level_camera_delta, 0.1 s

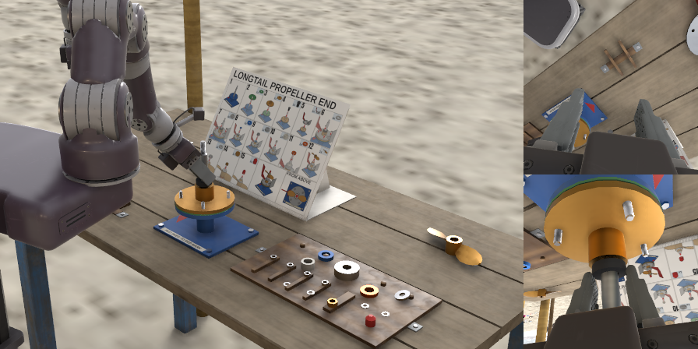R -134 803 1736, 54 79 29, -50 4 86, 34. L -409 638 1827, 1 100 0, 0 0 100, 60. Base. Camera 945, 0 42 91, 100 0 0

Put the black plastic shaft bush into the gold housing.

R502516501499500501490 L501500501500500500500 B500500500
